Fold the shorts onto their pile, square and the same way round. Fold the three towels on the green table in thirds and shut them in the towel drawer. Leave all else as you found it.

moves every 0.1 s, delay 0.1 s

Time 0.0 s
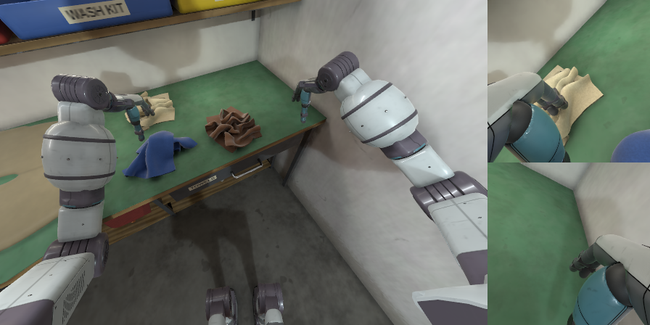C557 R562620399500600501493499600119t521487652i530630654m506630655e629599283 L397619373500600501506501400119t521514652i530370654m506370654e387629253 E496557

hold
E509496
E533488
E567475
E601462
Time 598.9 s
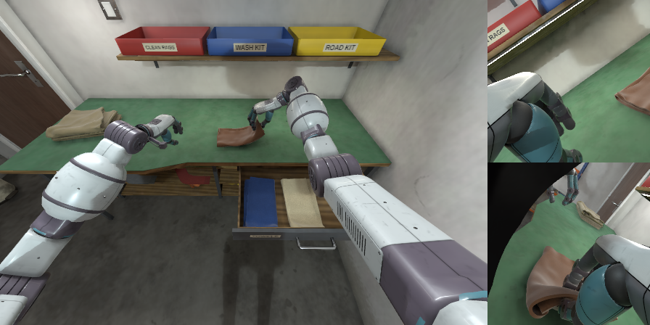C548 R516630424478597501403478503004t523548652i531572655m506573654e563595317 L423620393508591542484542411032t522468653i530416655m506416654e364618250 E500549

hold
R500499500
R495492500500501500500
R488483500500502500500
R482474499500503500500
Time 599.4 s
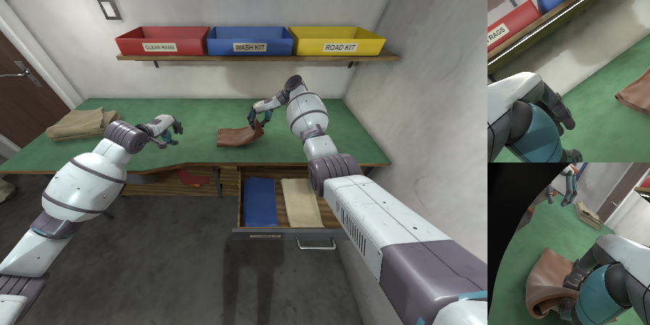C548 R515627424478597501403478504004t523548652i531572655m506573654e562595317 L423620393507591542484542411032t522468653i530416655m506416654e364618250 E500549

R478467498500503500500
R479464498500504500500
R482465498500504500500e499497502
R488468497500505500500e508497501
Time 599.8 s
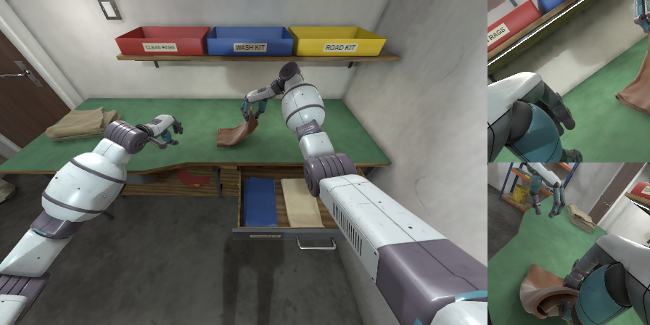C548 R506614423478598502403478510004t523548652i531572655m506573654e559595318 L423620393508591542484542411032t522468653i530416655m506416654e364618250 E500549

R494469497500506500500e515497500
R498469495500509501500e520500498
R500469493499511501500e524503495
R501469491500513501500e529502494
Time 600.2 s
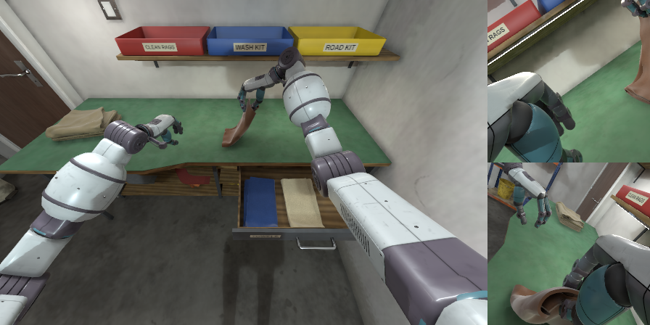C548 R504600421479598505404479520004t522548652i531572655m506573654e565594318 L423620393508591542484542411032t522468653i530416655m506416654e364618250 E500549

R502470489500513501500e529502493
R503473488500513501500e522505492
R503477487500514501500e520506492
R503482486500514501500e520507491
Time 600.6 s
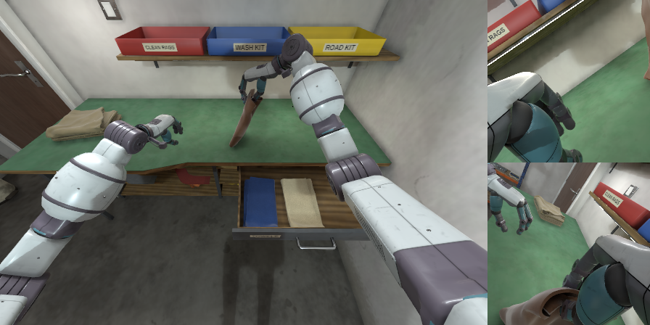C548 R505588417480598509410478539004t521548652i531571655m506573654e575595315 L423620393508591542484542411032t522468653i530416655m506416654e364618250 E500549

R505486486500513501500
R508491484500513501500
R511491482500513501500
R516493480500513500500
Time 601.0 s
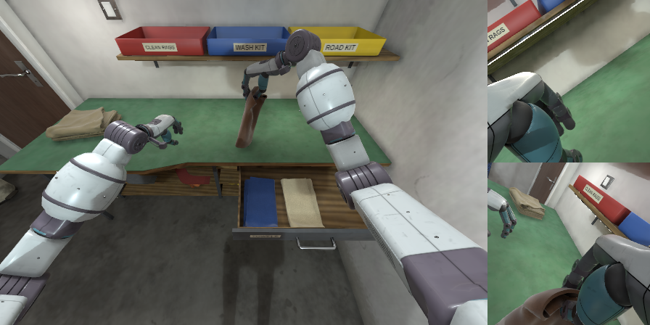C548 R507582411482597513420477556004t521548652i531571655m506573654e583599311 L423620393508591542484542411032t522468653i530416655m506416654e364618250 E500549

R520494479500513500500
R523495478500514500500
R525495478500514501500
R526496478500513500500
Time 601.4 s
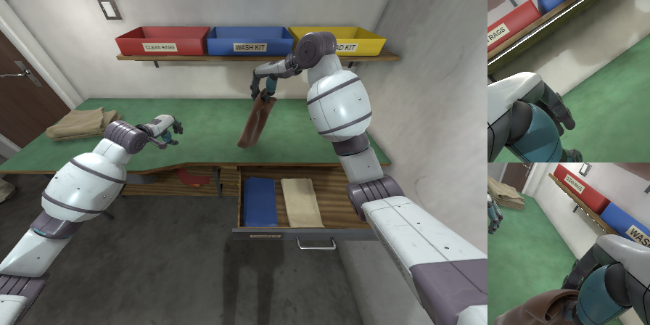C548 R516580402484597517433477571003t520548652i531570654m506573654e591605304 L423620393508591542484542411032t522468653i530416655m506416654e364618250 E500549

R527497479500513500500
R528498480500512500500
R528500481500511500500t506529488
R529500482500510500500
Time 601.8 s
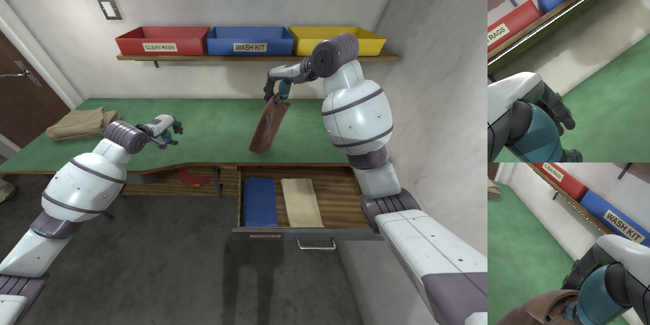C548 R528579393487597521448475582003t519548652i531570654m506573655e600609296 L423620393508591542484542411032t522468653i530416655m506416654e364618250 E500549

R531500483500510500500
R533501483500509500500
R536501484500509499500
R537501484500509499500
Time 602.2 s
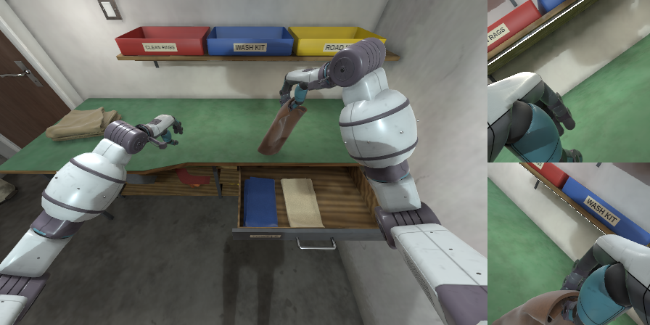C548 R542579386489597523460475588003t518548652i531570654m506573655e609612288 L423620393508591542484542411032t522468653i530416655m506416654e364618250 E500549

R537500484500509500500e519504479
R538501486500509500500e518504479
R539502487500509500500e519503479
R538502488500509500500e519501479
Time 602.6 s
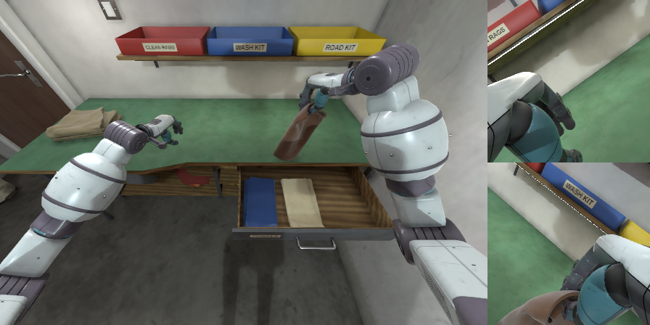C548 R558579379493597525472474593003t518548652i531570654m506573655e617614279 L423620393508591542484542411032t522468653i530416655m506416654e364618250 E500549

R538502490500509499500e518500479
R538502491500507499500i498479491
R539503492500506500500
R541504493500505500500
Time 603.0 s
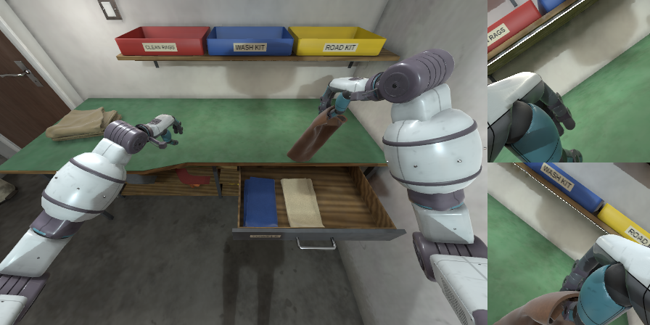C548 R574580375495596526483474595003t517548652i531569654m506574655e625615269 L423620393508591542484542411032t522468653i530416655m506416654e364618250 E500549

R541505494500505500500t508530488m500487495
R541506495500505499500
R540508495500505499500t508530487i498479491
R538509495501505500500m501486494
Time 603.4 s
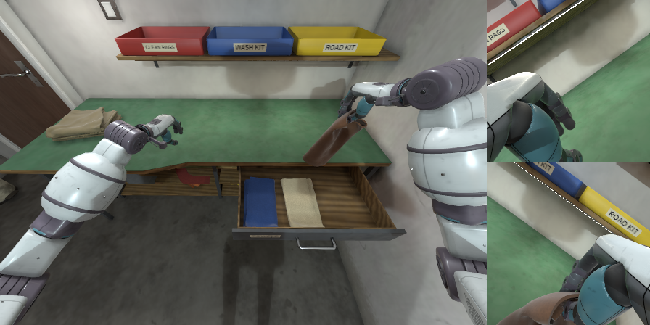C548 R592583373498596526490474596003t517548652i531569654m505574655e632614259 L423620393508591542484542411032t522468653i530416655m506416654e364618250 E500549

R534510495501505500500t508531487i498478491e506506478
R530514496501505500500
R526518496500504499500i499478490
R521523497500503499500
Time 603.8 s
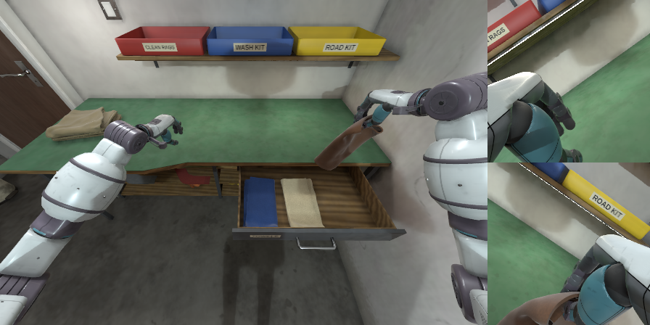C548 R606588371499596527497472596003t516548652i529569655m505573655e636616249 L423620393508591542484542411032t522468653i530416655m506416654e364618250 E500549

R517525497500503500500i499478490
R511524498500502500500
R507517498
R503509499t512532487
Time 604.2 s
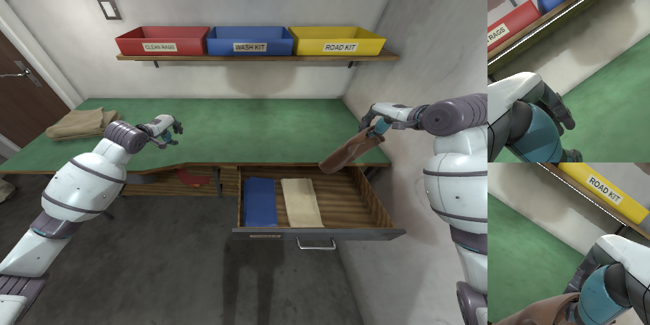C548 R612598370500596527500473596003t513548652i525568654m505573655e635620241 L423619393508591542484542411032t522468653i530416655m506416654e364618250 E500549

hold
R500500500500501500500
hold
hold
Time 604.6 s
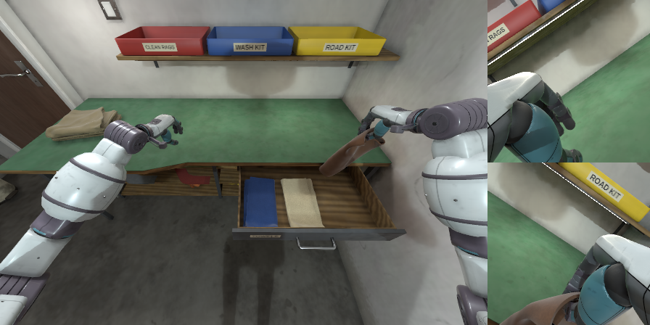C548 R613599369500596527500473596003t513548652i525568654m505573655e635621239 L423620393508591542484542411032t522468653i530416655m506416654e364618250 E500549

hold
hold
hold
hold
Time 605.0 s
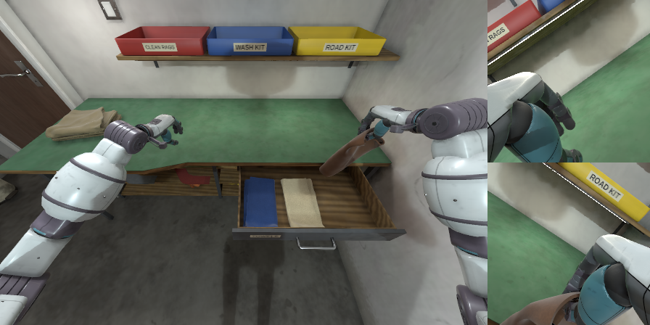C548 R613599369500596527500473596003t513548652i525568654m505573655e635621239 L423620393507591542484542411032t522468653i530416655m506416654e364618250 E500549

hold
hold
hold
hold
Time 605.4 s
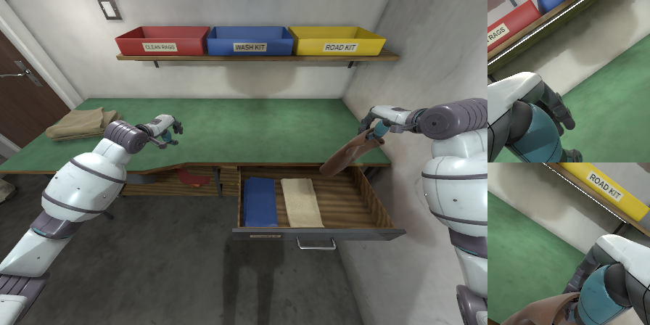C548 R613599369500596527500473596003t513548652i525568654m505573655e635621239 L423620393508591542484542411032t522468653i530416655m506416654e364618250 E500549

hold
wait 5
R502502506
R504505511
R505509515499500500500
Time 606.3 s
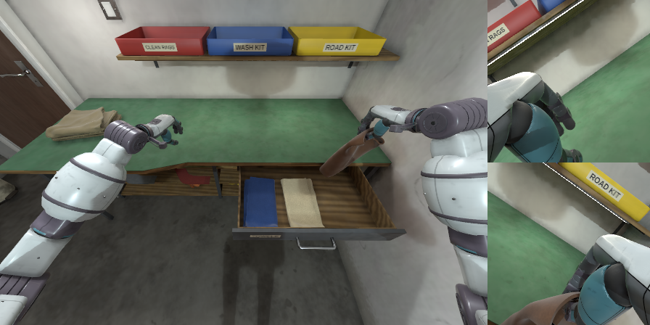C548 R614600371500596527500473596003t513548652i525568654m505573655e635621240 L423619393507591542484542411032t522468653i530416655m506416654e364618250 E500549

R505513515
R504517512499500499500
R502520507
R501520503499500500500
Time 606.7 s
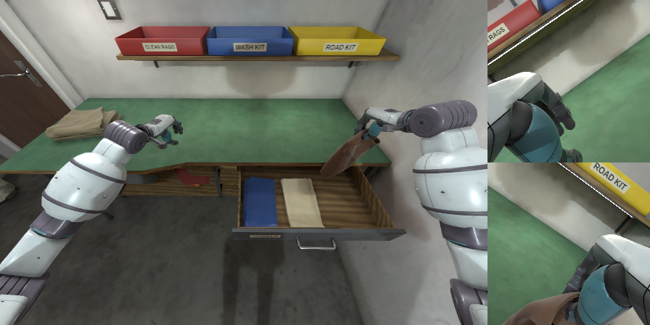C548 R615606376501597525500475597003t513547652i525568654m505573655e634620242 L423620392507591542484542411032t522468653i530416655m506416654e364618250 E500549

R501519499
R500516493499500500500
R498514487499500500500
R498511482499500500500
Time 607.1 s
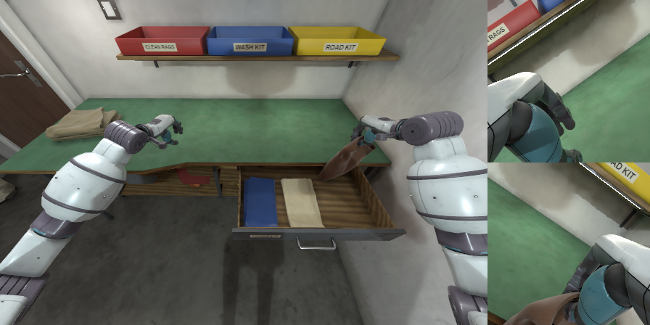C548 R615614375500597524500476597003t513547652i525568654m505573655e633623239 L423620392508591542484542411032t522468653i530416655m506416654e364618250 E500549

R498511478498500500500e499507480
R498511477
R498512478498500500500
R497513479
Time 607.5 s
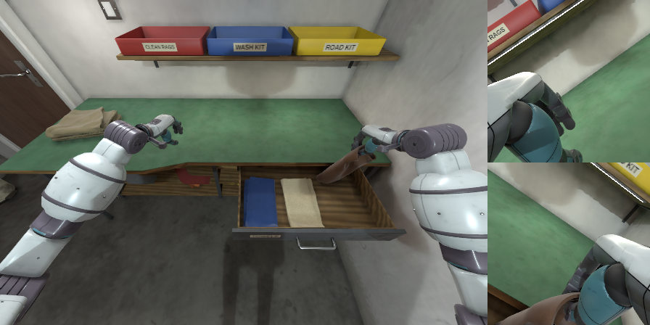C548 R615618366500598522500478598003t513547652i525568654m505573655e632626231 L423619392508591542484542411032t522468653i530416655m506416654e364618250 E500549

R498513481
R498514483498500500500
R498514483
R498515483
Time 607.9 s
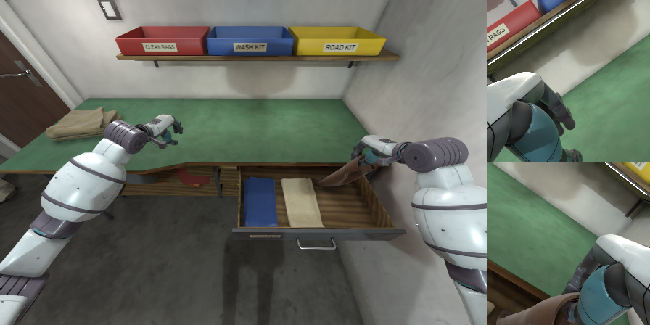C548 R614624358501598520500480598003t514547652i525568654m505573655e632628222 L423619393508591542484542411032t522468653i530416655m506416654e364618250 E500549

R498515483498500500500
R498513485
R499511488
R499509491499500500500m501486494
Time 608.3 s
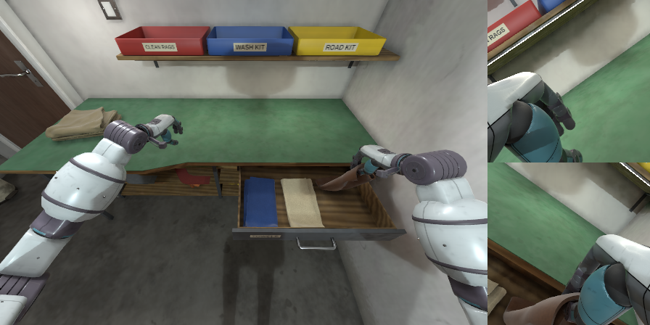C548 R613630351501598518500482598003t514547652i525568654m505573655e631629214 L423619393508591542484542411032t522468653i530416655m506416654e364618250 E500549

R499507493
hold
hold
hold
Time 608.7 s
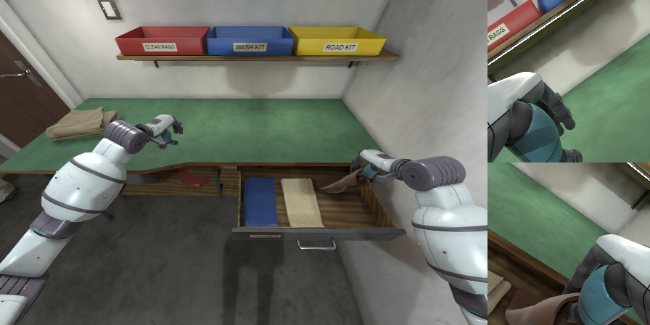C548 R613632349501598518500482598003t514547652i525568654m505572655e630630210 L423619393508591542484542411032t522468653i530416655m506416654e364618250 E500549

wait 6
R500504496
R500507492499500500500
R500511487
R500513485499500501500
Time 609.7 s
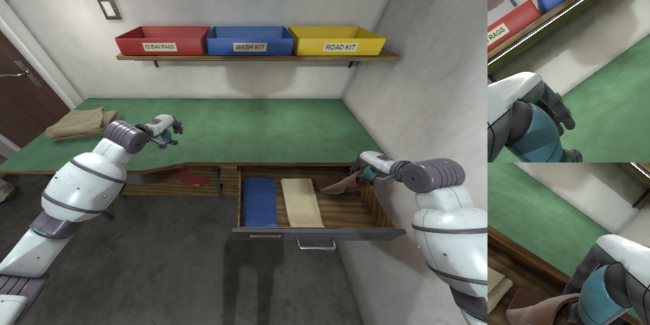C548 R613634347501599517500483599003t514547652i525568654m505572655e630630208 L423619392508591542484542411032t522468653i530416655m506416654e364618250 E500549

R500516484498500501500
R501515484
R501516484498500500500
R501516484e492503482
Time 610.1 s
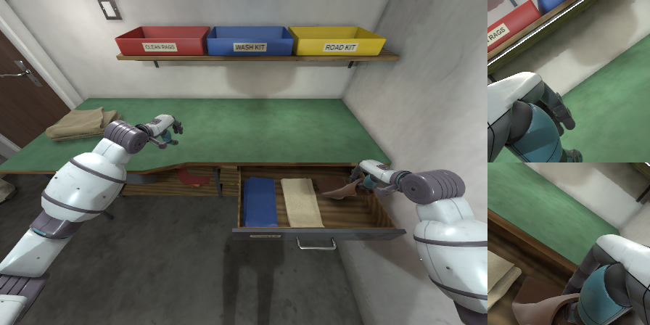C548 R613640340500599515500485599003t514547652i525568654m505572655e628631201 L423619392508591542484542411032t522468653i530416655m506416654e364618250 E500549

R500515485498500500500
R500516484
R500516484498500500500
R500516485
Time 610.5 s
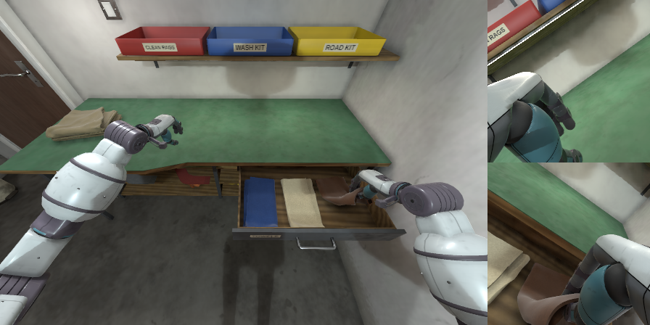C548 R613647334500599513500487599003t514547652i525568654m505572655e625632193 L423620393508591542484542411032t522468653i530416655m506416654e364618250 E500549

R500514487498500500500i503478490
R500513488
R501509491
R500507494
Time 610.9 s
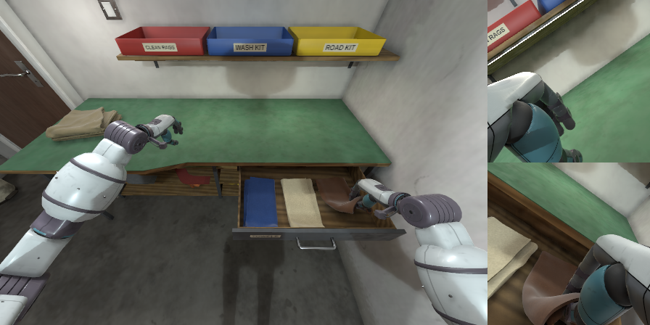C548 R613653328500599511500489599003t513547652i525568654m505572655e623632186 L423620393508591542484542411032t522468653i530416655m506416654e364618250 E500549

R500504497
hold
hold
hold
hold
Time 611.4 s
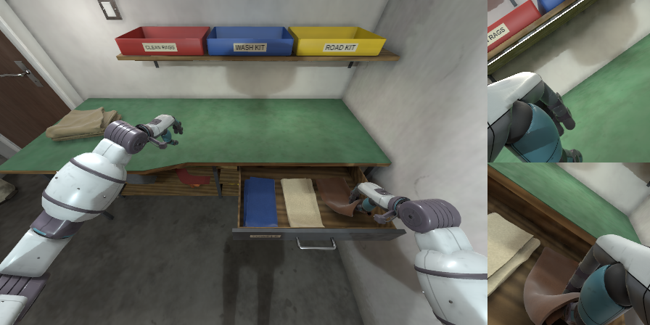C548 R613655326500599511500489599003t514547652i525568654m505572655e622632184 L423620393508591542484542411032t522468653i530416655m506416654e364618250 E500549

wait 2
R500504497499500500500
R500509494498500500500
R499512493
R499512493499501500500
R500511493498501500500
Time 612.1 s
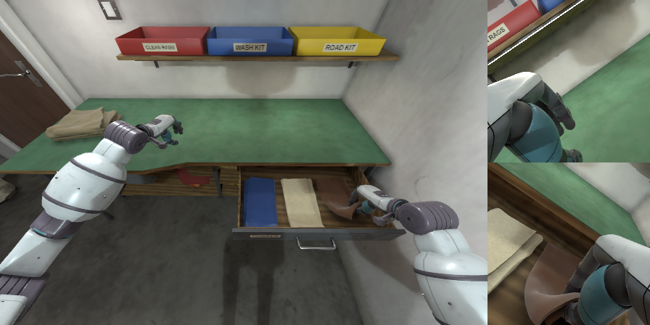C548 R613658324500600509500491600003t514547652i525568654m505572655e622632183 L423620393508591542484542411032t522468653i530416655m506416654e364618250 E500549

R500510493
R500506496499500500500
hold
R500500500
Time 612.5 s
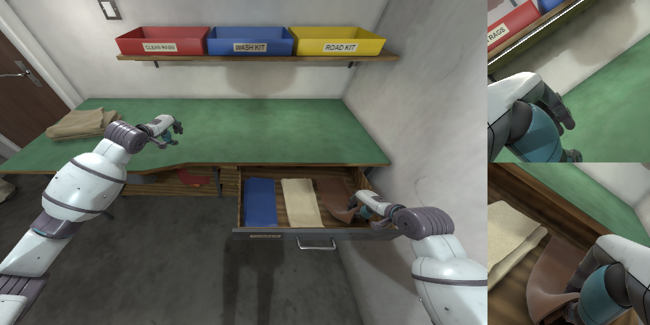C548 R613663322500600507500493600003t514547652i525568654m505572655e620632180 L423620393508591542484542411032t522468653i530416655m506416654e364618250 E500549

hold
hold
R500500502t511529489i503481492m501489495
R500500503t509512496i503494497m501498497
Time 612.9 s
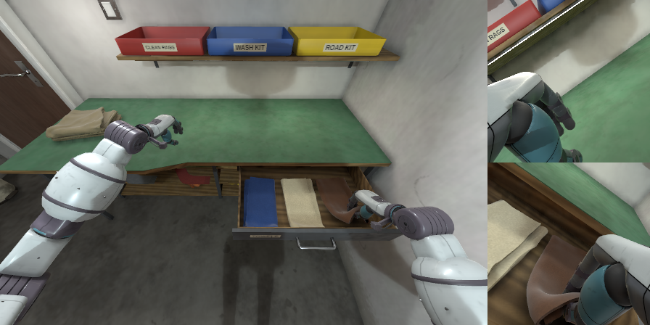C548 R613663322500600507500493600003t514547652i525568654m505572655e620632180 L423620393508591542484542411032t522468653i530416655m506416654e364618250 E500549

R500500504t508492501i503510500m501509499
R500500504t507485501i503516500m500512499
R500499505t507483501i503517500m500511499
R500499504m500507500
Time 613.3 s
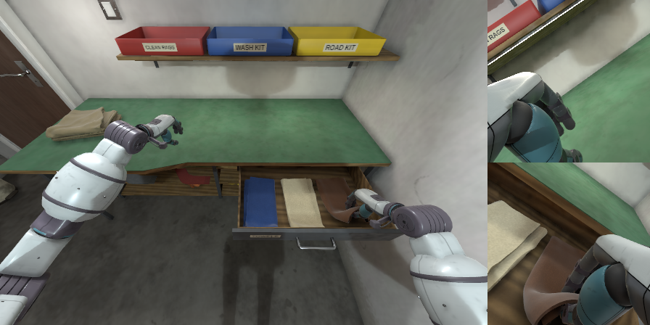C548 R613663323500600507500493600016t520541653i528576654m506579654e621632182 L423620393507591542484542411032t522468653i530416655m506416654e364618250 E500549

R500500504t501496500i501503500m500502500
R500501504t499500500
Ri499498500m500499500
Rt499501500
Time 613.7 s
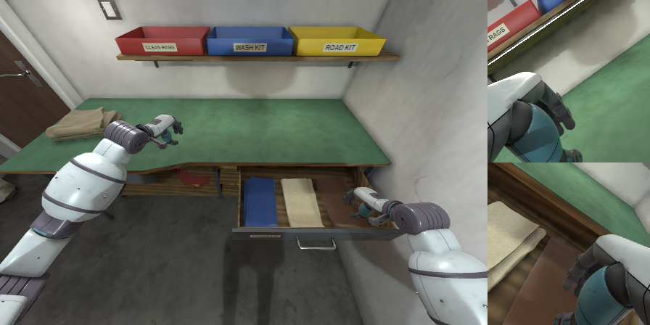C548 R613663325500600507500493600035t522530653i530586654m506586654e621633184 L423620393507591542484542411032t522468653i530416655m506416654e364618250 E500549

R500499500
hold
hold
hold
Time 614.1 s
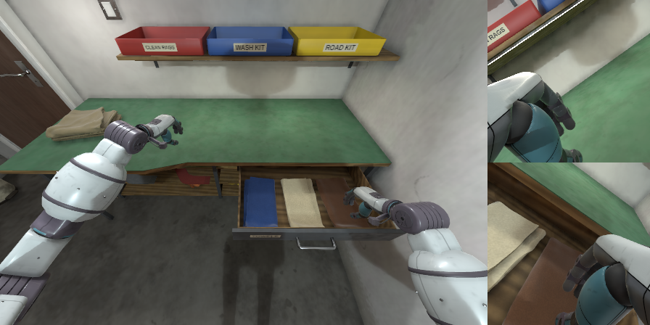C548 R613662325500600507500493600033t521531653i530585654m506585654e621633184 L423620393508591542484542411032t522468653i530416655m506416654e364618250 E500549

R500496499
R500491498
R500487496500499500500
R500485495
R500483493501500500500
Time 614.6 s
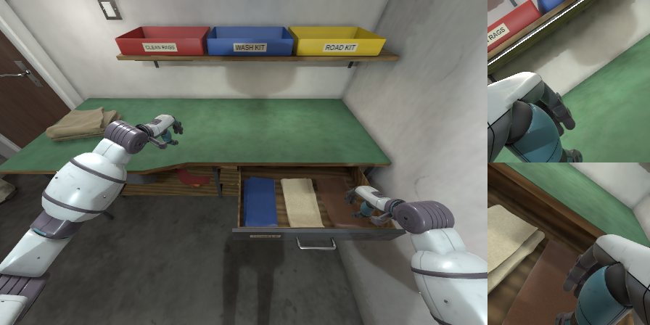C548 R613659324500600507500493600033t521531653i530585654m506585654e622632184 L423620393508591542484542411032t522468653i530416655m506416654e364618250 E500549

R500482492501500500500e501498494
R500483492501500500500
R501483494501500500500
R500483496501500500500
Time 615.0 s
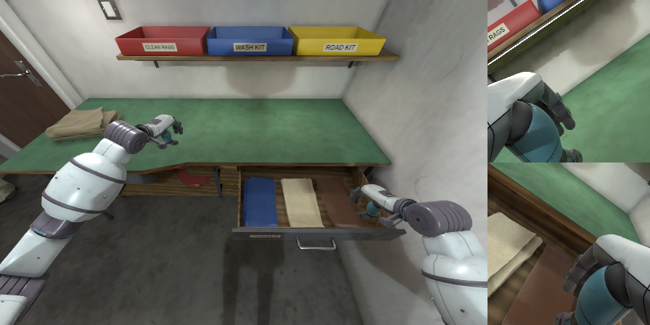C548 R613652321500600508500492600033t521531653i530585654m506585654e623630181 L423620393508591542484542411032t522468653i530416655m506416654e364618250 E500549

R500483498502500500500
R499483499503500500500
R499482500503500500500
R499482501503500500500
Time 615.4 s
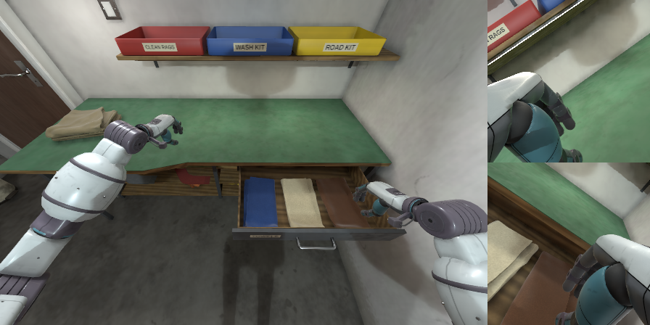C548 R613644320500599512500488599033t521531653i530585654m506585654e624629180 L423620393508591542484542411032t522468653i530416655m506416654e364618250 E500549

R498482502503500500500
R498484502502500500500
R498486503502500500500
R499489503
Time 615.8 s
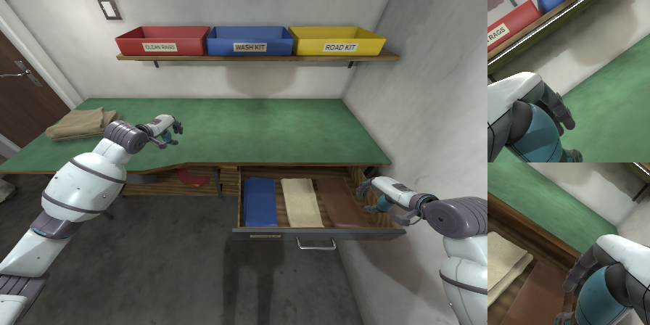C548 R612637321500599516500484599033t521531653i530585654m506585654e625628181 L423620393508591542484542411032t522468653i530416655m506416654e364618250 E500549

R499492502501500500500
hold
hold
hold
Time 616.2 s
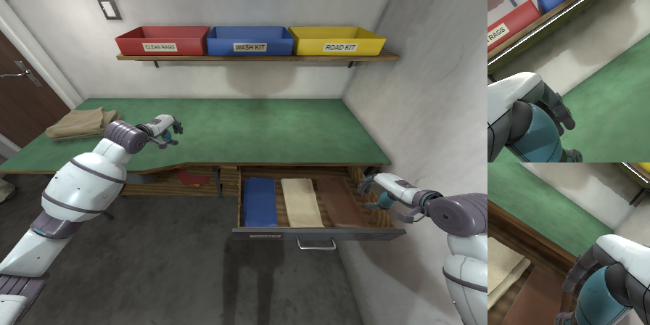C548 R612633322500599517500483599033t521531653i530585654m506585654e626628182 L423620393507591542484542411032t522468653i530416655m506416654e364618250 E500549

R499502498504500500500t500496500i500505500m500505500
R498503495507500500500
R497506490510500501500t500496500
R496507488513500501500
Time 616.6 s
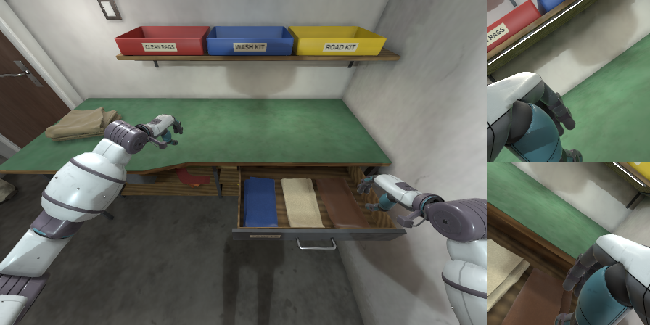C548 R611634321500598522500478598039t521528653i530588654m506588654e623630178 L423620392508591542484542411032t522468653i530416655m506416654e364618250 E500549

R495508486514500500500
R494508484515500500500
R494508483515500500500
R494508482514500500500
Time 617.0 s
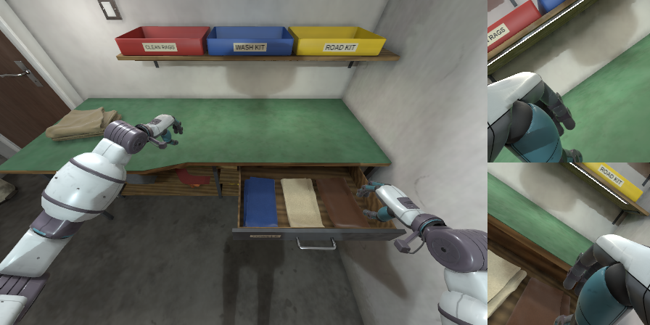C548 R609636316499591540500460591043t521527653i530590654m506590654e608632162 L423619393508591542484542411032t522468653i530416655m506416654e364618250 E500549

R493508481514500500500
R492507480515500500500
R490507478515500500500
R490507477515500500500
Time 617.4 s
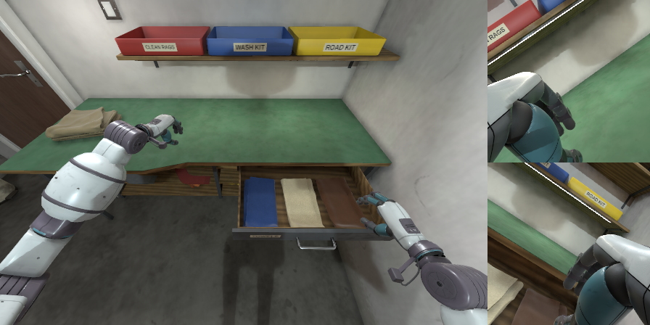C548 R606639309500581558499442581043t521527653i530590654m506590654e597628145 L423620393508591542484542411032t522468653i530416655m506416654e364618250 E500549

R489508476514500501500
R488509475514500501500
R486510475514500500500
R484512475513500500500e532459488
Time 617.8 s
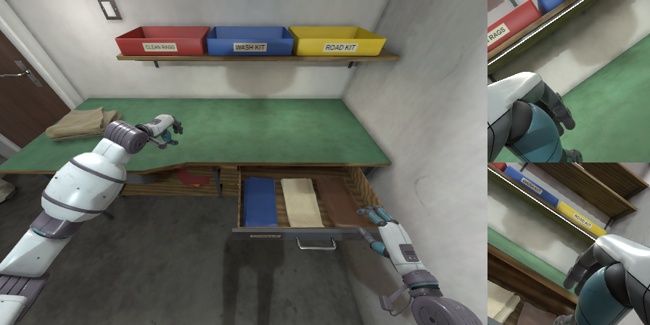C548 R601641300500567574500426567043t521527653i530590654m506590654e601611130 L423619393508591542484542411032t522468653i530416655m506416654e364618250 E500549

R479515474512500501500e522471493
R474518472511500501500e511482495
R471521472510500500500
R469523474510499500500
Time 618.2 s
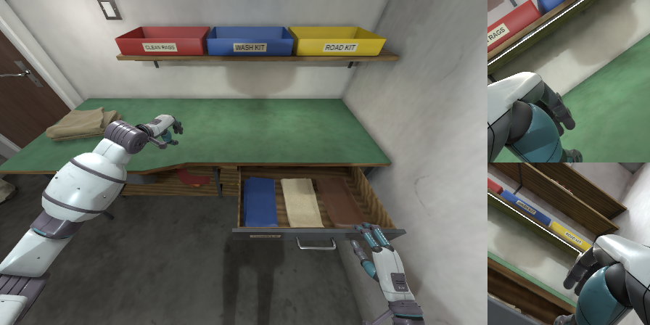C548 R593646289500553585501415553043t521527653i530590654m506590654e610598125 L423620393508591542484542411032t522468653i530416655m506416654e364618250 E500549

R469524479509499500500
R469525483507499500500
R470527487505499500500
R471529489504499500500
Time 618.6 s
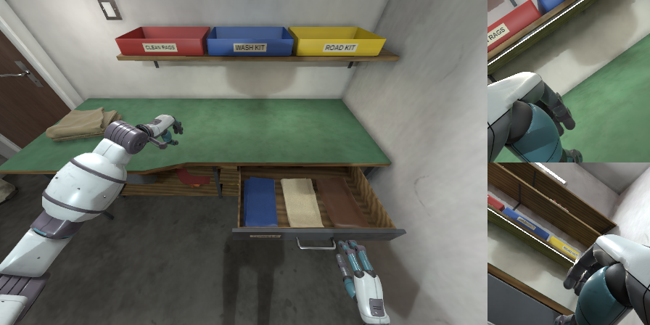C548 R580655280501541591500409541043t521527653i530590654m506590654e605601125 L423620393507591542484542411032t522468653i530416655m506416654e364618250 E500549

R476528495
R482526500501499501500
R489521504e499515511
R494515505
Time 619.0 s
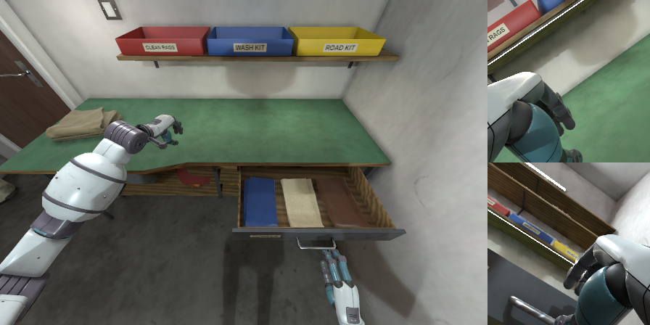C548 R570666278500537593500407537043t521527653i530590654m506590654e600609127 L423620393507591542484542411032t522468653i530416655m506416654e364618250 E500549

R498508504
R499503502
hold
hold
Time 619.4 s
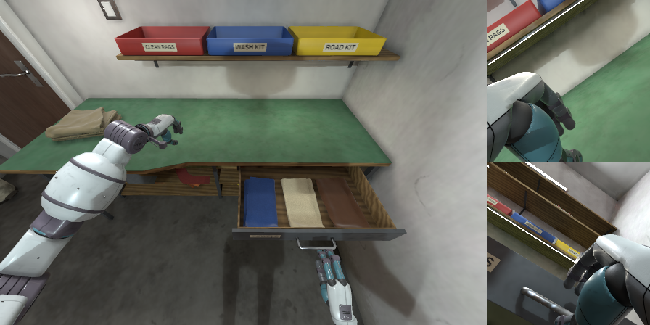C548 R569670279500537593501407537043t521527653i530590654m506590654e600612130 L423619393507591542484542411032t522468653i530416655m506416654e364618250 E500549

R500503506
R499506513499500499500
R499507517
R500505517
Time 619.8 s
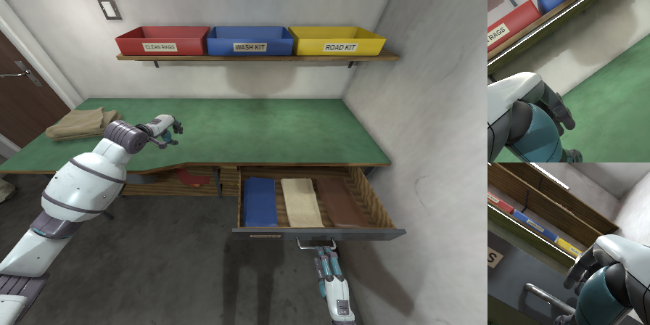C548 R568672282500538593500407538043t521527653i530590654m506590654e599614132 L423619393507591542484542411032t522468653i530416655m506416654e364618250 E500549

R500503516
R500502516
R500502510
hold
